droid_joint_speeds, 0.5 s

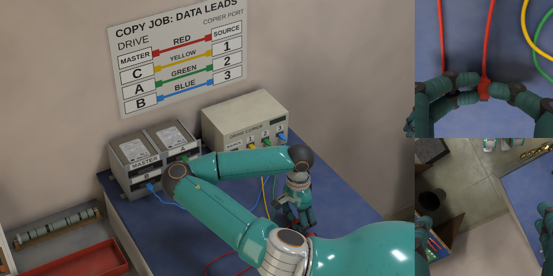R joints 162 73 -77 100 140 -115 -14, 334 -163 324, 0 0 -100, 0 100 0, 126, tips 0 -75 146, 12 74 147, -12 74 147. L joints 103 73 -56 139 103 -95 -59, 343 164 12, 0 0 -100, 86 50 0, 8, tips 0 13 129, 12 -12 130, -12 -12 130. Torso joints 379. Base. Camera -852 406 1290, 78 -1 -63, -4 -100 -4

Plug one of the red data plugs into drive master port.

[0.00, 0.00, 0.00, 0.00, 0.00, 0.00, 0.00, 0.00, 0.000, 0.000, 0.000, 0.000, 0.000, 0.000, 0.000, 0.000, 0.000, -0.10, 0.58, 0.19, -0.13, 0.22, -0.01, -0.12, 1.00, 0.000, 0.000, 0.000, 0.000, 0.000, 0.000, 0.000, 0.000, 0.000, 0.000, 0.000, 0.000, 0.000]
